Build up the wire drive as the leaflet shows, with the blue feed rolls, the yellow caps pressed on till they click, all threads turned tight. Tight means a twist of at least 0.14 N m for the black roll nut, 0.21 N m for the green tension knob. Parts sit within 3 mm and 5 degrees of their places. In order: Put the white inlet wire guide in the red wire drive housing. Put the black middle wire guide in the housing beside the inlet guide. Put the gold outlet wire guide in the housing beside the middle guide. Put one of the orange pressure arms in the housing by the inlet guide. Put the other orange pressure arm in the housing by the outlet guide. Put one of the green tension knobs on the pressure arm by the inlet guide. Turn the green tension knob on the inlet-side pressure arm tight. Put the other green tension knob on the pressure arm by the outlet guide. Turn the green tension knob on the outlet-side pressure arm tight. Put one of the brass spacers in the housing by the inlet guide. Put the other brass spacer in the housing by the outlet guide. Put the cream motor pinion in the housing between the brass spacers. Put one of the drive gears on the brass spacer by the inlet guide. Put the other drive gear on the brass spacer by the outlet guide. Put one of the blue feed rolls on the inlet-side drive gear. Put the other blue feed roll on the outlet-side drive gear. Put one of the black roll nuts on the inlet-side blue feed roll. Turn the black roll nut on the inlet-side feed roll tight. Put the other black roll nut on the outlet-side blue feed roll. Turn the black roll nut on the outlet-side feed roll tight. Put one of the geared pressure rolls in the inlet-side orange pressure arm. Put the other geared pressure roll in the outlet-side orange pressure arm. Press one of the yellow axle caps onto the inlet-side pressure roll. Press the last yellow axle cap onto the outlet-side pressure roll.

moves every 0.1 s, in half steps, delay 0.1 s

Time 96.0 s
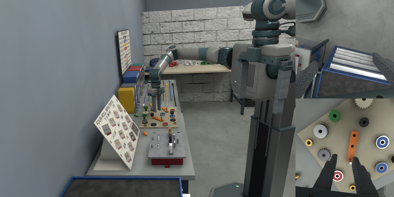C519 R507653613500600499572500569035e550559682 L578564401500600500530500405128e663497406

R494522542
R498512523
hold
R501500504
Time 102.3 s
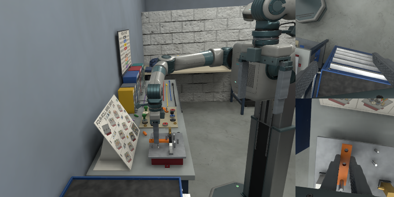C519 R503645494500600500508500600021e525561575 L578564400500600500530500405128e663497406

hold
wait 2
R502496506
hold
hold
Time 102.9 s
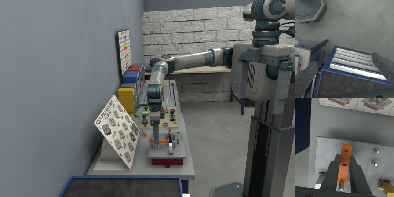C519 R503645495500600500508500600021e525561576 L578564400500600500530500405128e663497406

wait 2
R503500503
R503504503
R503510503
R503512503
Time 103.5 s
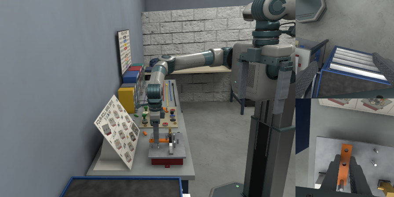C519 R503646495500600500508500600021e525562576 L578564400500600500530500405128e663497406

R501512502
R501510502
R501512502
R503512503
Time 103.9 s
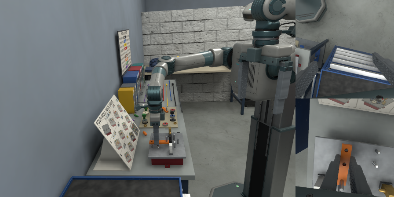C519 R503648495500600500508500600021e525563576 L578564400500600500530500405128e663497406

R503512503
R503512503
R503512503
R501512504
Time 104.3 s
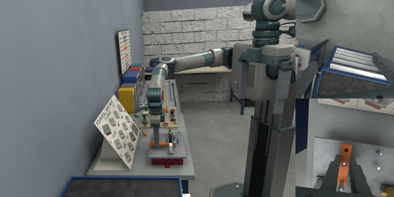C519 R503651495500600500508500600021e525565575 L578564400500600500530500405128e663497406

R501512504
R501512504
R503512503
R503510503
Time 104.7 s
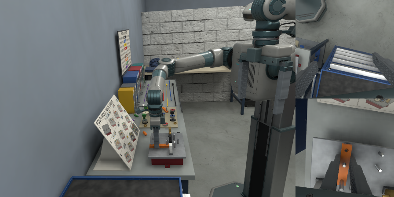C519 R503653495500600500508500600021e525566575 L578564400500600500530500405128e663497406

hold
hold
R501500504500498500510
hold
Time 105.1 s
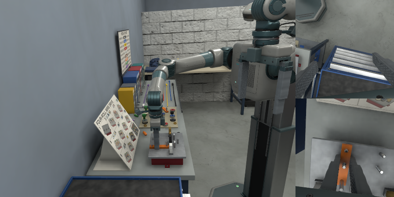C519 R503654495500600500508500600021e525567575 L578564400500600500530500405128e663497406

hold
hold
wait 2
R503476503
R503450503
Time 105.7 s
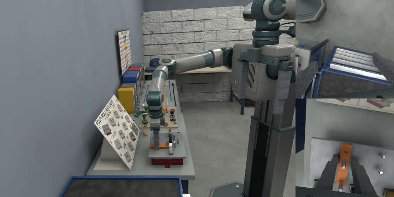C519 R503654495500600500507500600031e525567575 L578564400500600500530500405128e663497406

R501410504
R503388513500502500500e496430517
R509398553500512500500
R515428598500522500500
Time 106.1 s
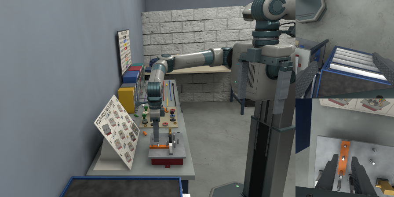C519 R503638497500600500509500600031e524556579 L578564400500600500530500405128e663497406

R519468636500528500500
R519494655500530500500
R523510662500532497500
R523514662500534497503
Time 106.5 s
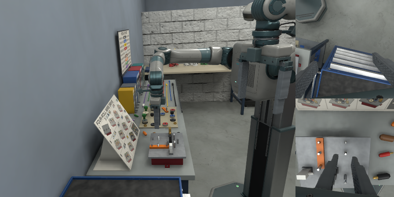C519 R506635521499600499526501597031e520551604 L578564401500600500530500405128e663497406

R524516661500536497500
R524516661502538499500e517498646
R524518664502538499500
R524516664502538499500
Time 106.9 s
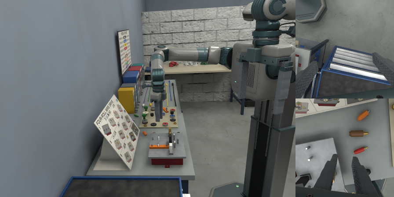C519 R510638547499600499546501589034e522551630 L578564400500600500530500405128e663497406

R524516664500538497500
R523516662500538497500
R523518662502538499500e564510643
R523516662502538499500e572508633
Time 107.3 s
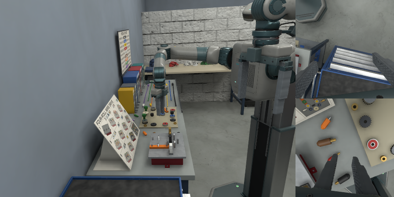C519 R513641575500600499564501577034e531553656 L578564400500600500530500405128e663497406

R523514659502538499500
R524514661502538499500
R524516661502538499500
R524516661502538499500
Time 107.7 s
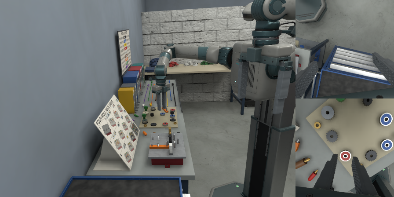C519 R517643602500600499580501560034e547555680 L578564400500600500530500405128e663497406

R523516659502538499500
R522516658502538499500
R522516658502538499500
R522518658501536502500
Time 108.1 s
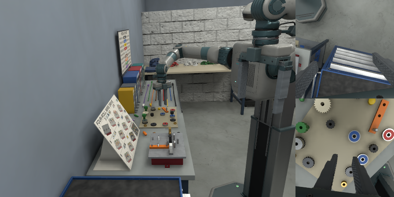C519 R520646629500600499591500541034e568559697 L578564401500600500530500405128e663497406

R522524649501530502500
R519530636501520502500
R517534612
R513536589
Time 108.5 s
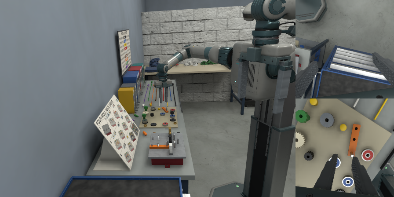C519 R523651653500600499596500527034e586561707 L578563401500600500530500405128e663497406

R509530563
R507522542
R507510523
hold
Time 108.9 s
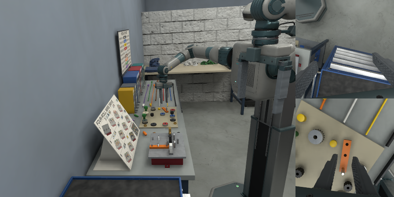C519 R524656662500600500596500527034e591562709 L578564401500600500530500405128e663497406

R503500503
hold
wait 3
R502498496500502500500
hold
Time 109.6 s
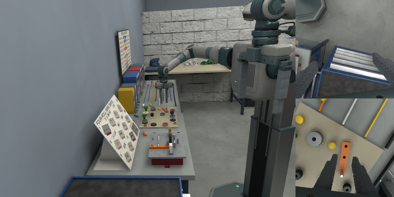C519 R524656662500600500596500527034e591562709 L578564401500600500530500405128e663497406

R502498496
hold
hold
hold
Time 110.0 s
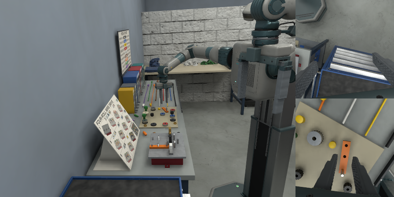C519 R524656662500600500596500526034e590562709 L578564401500600500530500405128e663497406

R503520497
R503542497
R504560499
R503564497
R503556500
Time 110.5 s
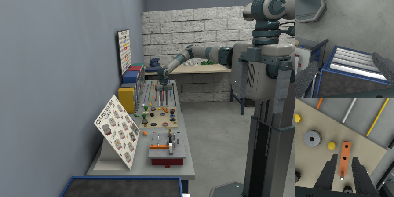C519 R525663661500600500596500526034e587562708 L578564401500600500530500405128e663497406

R503542500
R503524500
hold
hold
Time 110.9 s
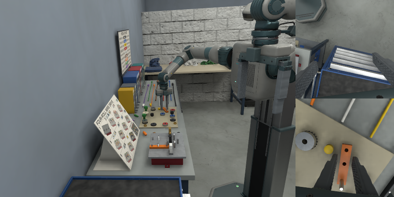C519 R525670661500600500596500526034e585563707 L578564401500600500530500405128e663497406

hold
R502498499500500500466
hold
hold
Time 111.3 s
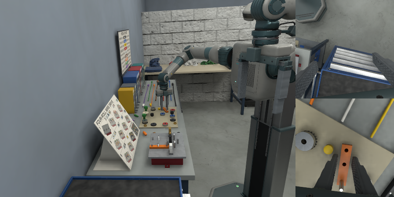C519 R525671661500600500596500526021e585563707 L578564401500600500530500405128e663497406

hold
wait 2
R501474502
R502448499
R500408497
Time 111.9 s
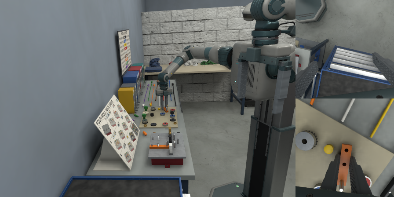C519 R524667661500600500596500526021e586563707 L578564401500600500530500405128e663497406

R502384487500498500500
R497382453500492500500
R491402413502486499500
R484434374502476499500
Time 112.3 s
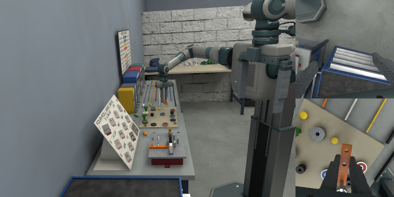C519 R524649655499600500595501530021e587561708 L578563401500600500530500405128e663497406

R481460351502468499500
R480476341499462498500e375492433
R482480340499458498500e370488422
R483480341497458500500e374486411
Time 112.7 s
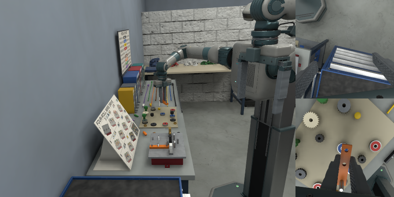C519 R520644629500600501587499549021e567560697 L577564401500600500530500405128e663497406

R483482341498458501500e376490401
R482482340498458501500e381492391
R480482338498458501500e384490376
R479482339500458500500e392490374
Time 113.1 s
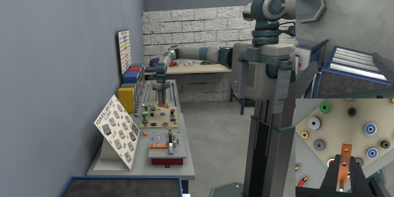C519 R516641602500600500572500569021e547558679 L578564401500600500530500405128e663497406

R480482341498460501500e402490363
R480482341498460501500e412494360
R483482341497458500500e423494358
R482482340497458500500e432494353
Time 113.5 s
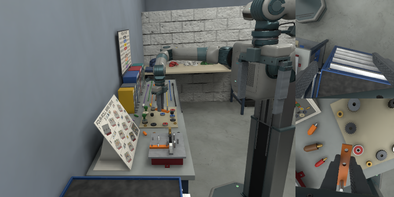C519 R512638574500600501554499584021e531556656 L578564400500600500530500405128e663497406

R480482341498458501500e441494345
R480482341498460501500e451496344
R481482342498460501500e463496345
R481482342498460501500e473500345
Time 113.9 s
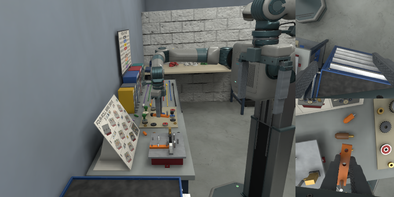C519 R509636547501600501532499595021e522555630 L578564400500600500530500405128e663497406

R480484344498460501500e483502344
R482494352498464501500e492504349
R483512370498472501500e501516368
R489538410
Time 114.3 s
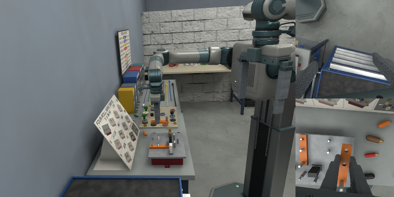C519 R505635521501600501510499599021e520556604 L578564400500600500530500405128e663497406

R493556451
R497558484
R498546501
R501526504498500501500
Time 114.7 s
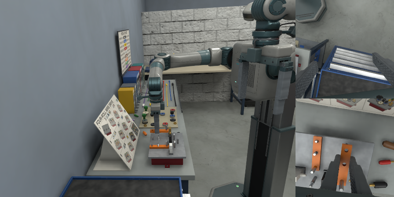C519 R504644514500600500508499600021e520562597 L578564400500600500530500405128e663497406

hold
hold
hold
hold
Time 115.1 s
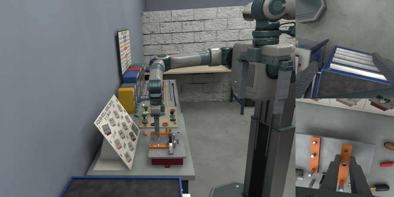C519 R504645514500600500508500600021e520562597 L578564400500600500530500405128e663497406

hold
hold
hold
R502498506
R501498507
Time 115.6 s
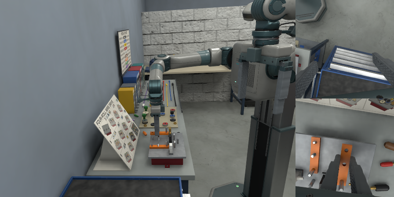C519 R504645514500600500508500600021e520562597 L578564400500600500530500405128e663497406

hold
hold
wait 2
R501500502
R503506500
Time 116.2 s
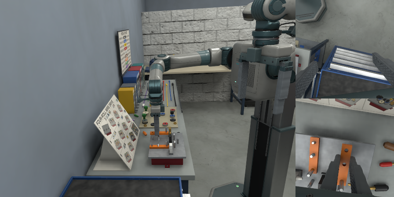C519 R504646515500600500508500600021e520562597 L578564400500600500530500405128e663497406

R503510500
R503512503
R503512503
R503512503
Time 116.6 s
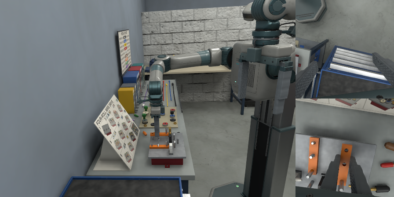C519 R504648515500600500508500600021e520564597 L578564400500600500530500405128e663497406

R501512502
R501512502
R501512502
R503512503
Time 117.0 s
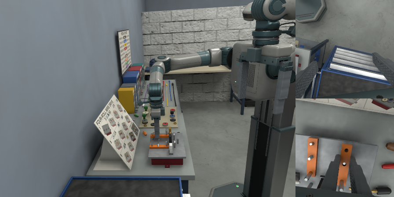C519 R504650514500600500508500600021e520565597 L578564400500600500530500405128e663497406

R503512503
R501512504
R503512503
R503512503
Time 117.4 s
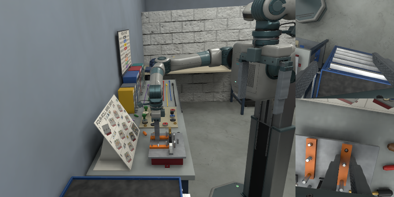C519 R504653515500600500508500600021e521567597 L578564400500600500530500405128e663497406

R503512503
R503508503
hold
hold
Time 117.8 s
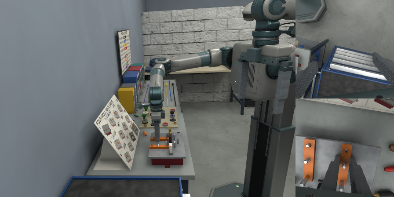C519 R504655515500600500508500600021e521568596 L578564400500600500530500405128e663497406

R503500503500500500510
hold
hold
hold
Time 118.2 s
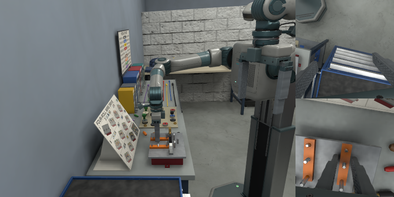C519 R505655515500600500508500600031e521568596 L578564400500600500530500405128e663497406

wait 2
R500476503
R500450503
R500418503
R504402505
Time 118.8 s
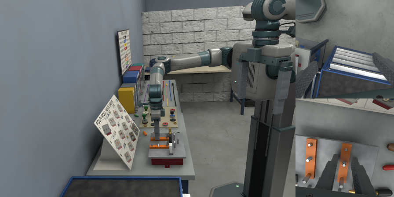C519 R504648515500600500508500600031e520564597 L578564400500600500530500405128e663497406

R500406513500496500500
R498424523500488500500
R496452532500468500500
R494472539500448500500
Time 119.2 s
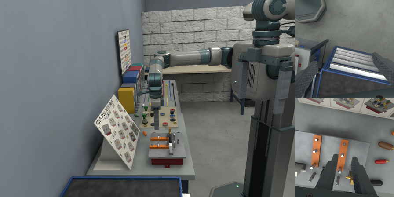C519 R504635517499600500501500600031e520557601 L578564400500600500530500405128e663497406

R494488542500432500500
R494498542500426500500
R494502539500424500500
R495504541502424499500e500500531
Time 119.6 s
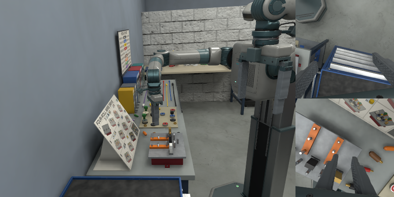C519 R503634524499600500460500592031e520556607 L578564400500600500530500405128e663497406

R495504541502424499500
R494504542500426500500
R494506545500430500500
R492506549500432500500
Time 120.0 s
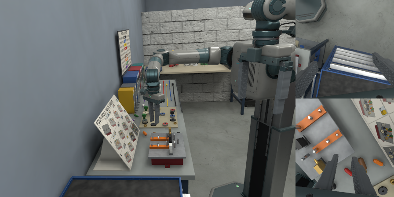C519 R501635530500600500425500566031e520556613 L578564400500600500530500405128e663496406

R492504549500432500500
R493504548500428500512
R492504546500426500500
R492504546500426500500
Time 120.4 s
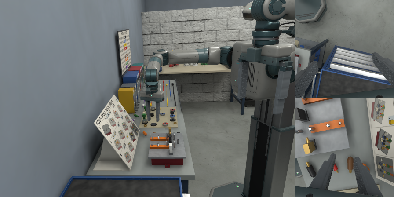C519 R500636538499600500405500530043e520557621 L578564400500600500530500405128e663496406

R494504545500424500500
R494504545500424500500
R494506545502424499500
R492506546502424499500
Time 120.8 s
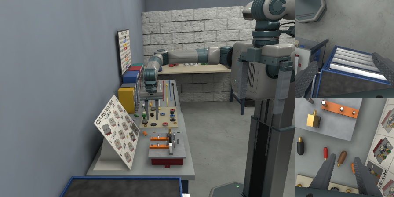C519 R498637546500600500401500485043e521558627 L578564400500600500530500405128e663497406

R494506545500424500500
R492506546500424500500e506500535
R494504545500424500500e507500533
R492504546500424500500e506500532
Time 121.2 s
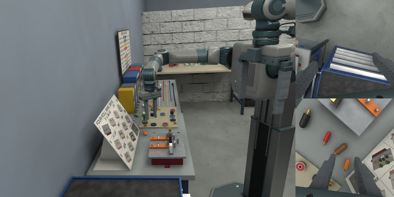C519 R497638553500600500417500444043e523558634 L578564400500600500530500405128e663497406

R494504545500424500500e508504530
R494504545500424500500e509502532
R494504545500424500500
R494504545500424500500
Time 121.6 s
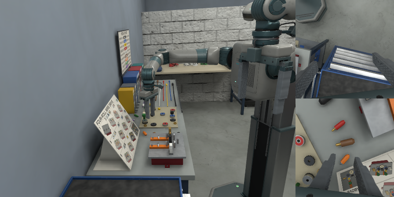C519 R495639560500600500450500413043e524559640 L578564400500600500530500405128e663497406

R492506546500424500500
R493506548500428500500
R491506557500440500500
R487508571500456500500
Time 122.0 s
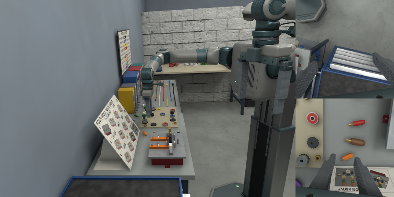C519 R494640568500600500490500400043e527560646 L578564400500600500530500405128e663497406

R482514599500476500500
R477518624e539506583
R474522645e545502590
R472522655
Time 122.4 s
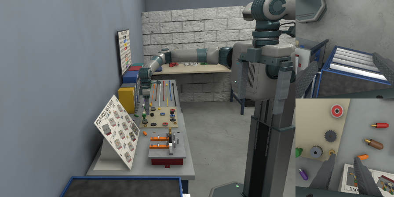C519 R490643587500600500501500400043e533560660 L578564400500600500530500405128e663497406

R473528650
R475534637
R480540615
R484540592
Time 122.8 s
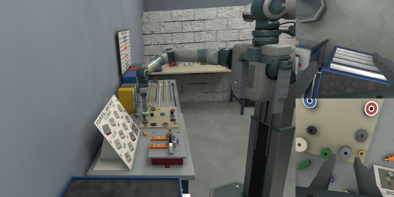C519 R485649611500600499501499400043e541563673 L578563401500600500530500405128e663498406

R488530566
R494522542
R497512524501500502500
R501504510
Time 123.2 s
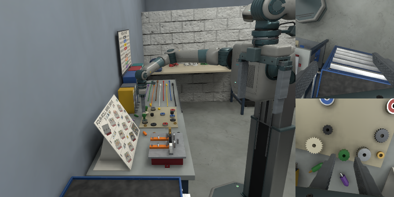C519 R484654620500600499501499400043e544565676 L578564401500600500530500405128e663498406

hold
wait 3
R503498497
R502498496
hold
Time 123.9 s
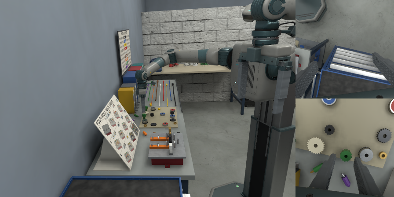C519 R484654620500600500501500400043e544565676 L578564401500600500530500405128e663498406

hold
R503498500
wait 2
R503512500
R504528499
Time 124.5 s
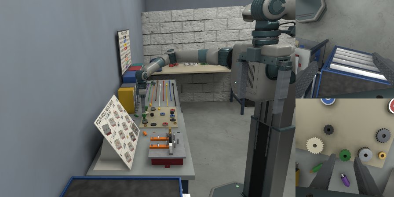C519 R484654620500600500501500400043e544565676 L578564401500600500530500405128e663498406

R504540499
R503544500
R501536502
R501528502
